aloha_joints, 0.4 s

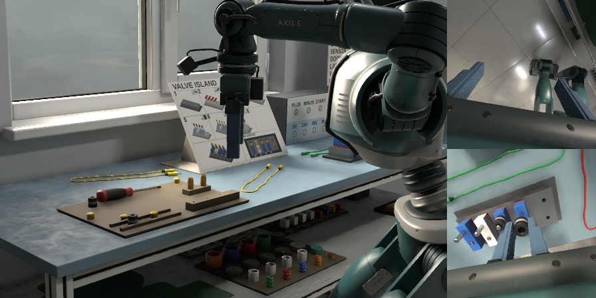R joints 87 117 -84 40 -93 93 -32, -23 -812 129, 0 0 -100, -71 -70 1, 21. L joints -5 115 20 114 119 -92 31, 348 370 259, 0 0 -100, 0 -100 0, 110. Torso joints 307. Base. Camera 287 1441 475, 7 -98 -21, -100 -8 1
[-0.089, 2.005, 0.356, 1.997, 2.068, -1.608, 0.535, 1.00, 1.523, 2.034, -1.459, 0.693, -1.616, 1.628, -0.551, 0.19, 0.307, 0.000, 0.000, 0.000]

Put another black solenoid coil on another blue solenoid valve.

[-0.090, 2.005, 0.356, 1.997, 2.068, -1.608, 0.535, 1.00, 1.548, 2.033, -1.499, 0.691, -1.610, 1.608, -0.551, 0.00, 0.307, 0.000, 0.000, 0.000]
